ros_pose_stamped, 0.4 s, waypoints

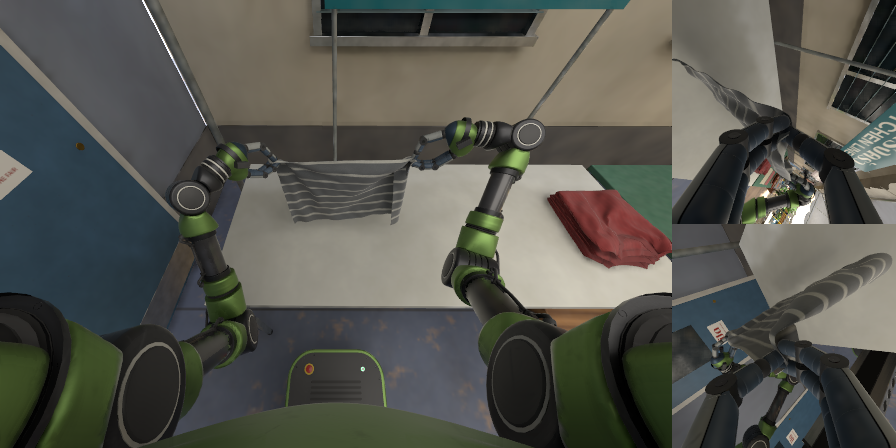R 609 -223 1181, 1 78 -62, -33 -58 -74, 0, tips 0 -8 143, 12 2 146, -12 1 145. L 610 179 1180, 65 -57 -50, 52 -14 84, 0, tips 0 4 145, 12 -3 147, -12 -5 149. Base. Head 0 55. Camera 107 0 1593, 57 0 -82, 0 -100 0
right_pose: {position: {x: 0.6086, y: -0.2231, z: 1.1809}, orientation: {x: -0.887, y: 0.153, z: 0.071, w: 0.429}}
right_gripper: {position: 0.0000}
right_thumb: {thumb_x: 0.0000, thumb_y: -0.0083, thumb_z: 0.1435}
right_index: {index_x: 0.0115, index_y: 0.0021, index_z: 0.1459}
right_middle: {middle_x: -0.0115, middle_y: 0.0013, middle_z: 0.1452}
left_pose: {position: {x: 0.6102, y: 0.1789, z: 1.1803}, orientation: {x: 0.740, y: 0.450, z: 0.149, w: 0.477}}
left_gripper: {position: 0.0000}
left_thumb: {thumb_x: 0.0000, thumb_y: 0.0042, thumb_z: 0.1451}
left_index: {index_x: 0.0115, index_y: -0.0025, index_z: 0.1466}
left_middle: {middle_x: -0.0115, middle_y: -0.0046, middle_z: 0.1487}
base: {forward: 0.0000, left: 0.0000, turn_left: 0.000}
head: {pan: 0.000, tilt: 0.960}

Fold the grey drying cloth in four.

right_pose: {position: {x: 0.6083, y: -0.2227, z: 1.1813}, orientation: {x: -0.887, y: 0.153, z: 0.071, w: 0.430}}
right_thumb: {thumb_x: 0.0000, thumb_y: 0.0202, thumb_z: 0.1254}
right_index: {index_x: 0.0115, index_y: -0.0217, index_z: 0.1312}
right_middle: {middle_x: -0.0115, middle_y: -0.0215, middle_z: 0.1313}
left_pose: {position: {x: 0.6109, y: 0.1796, z: 1.1799}, orientation: {x: 0.740, y: 0.450, z: 0.149, w: 0.477}}
left_thumb: {thumb_x: 0.0000, thumb_y: -0.0114, thumb_z: 0.1371}
left_index: {index_x: 0.0115, index_y: 0.0090, index_z: 0.1410}
left_middle: {middle_x: -0.0115, middle_y: 0.0119, middle_z: 0.1407}
base: {forward: -0.0864, left: -0.0919, turn_left: -0.003}
head: {pan: -0.001, tilt: 0.957}
